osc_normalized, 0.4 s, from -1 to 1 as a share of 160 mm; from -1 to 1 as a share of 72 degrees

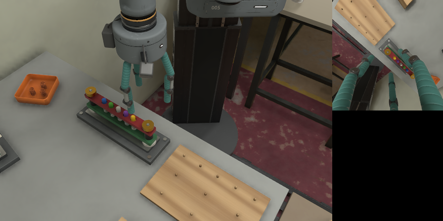R 464 -225 218, 1 1 -100, 77 -64 0, 85. Base. Camera 940 -192 737, -64 2 -77, 3 100 0

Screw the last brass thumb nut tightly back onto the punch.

[-0.002, 0.001, 0.005, 0.000, 0.000, 0.000, -0.40, 0.000, 0.000, 0.000]
